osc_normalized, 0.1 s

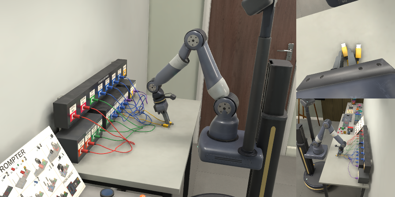R 364 -59 17, -37 -3 -93, -9 100 0, 14. Base. Camera 92 1609 758, 21 -92 -34, -97 -24 3

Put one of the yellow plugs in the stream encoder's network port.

[-0.004, -0.011, 0.012, -0.004, -0.010, -0.001, 1.00, 0.000, 0.000, 0.000]
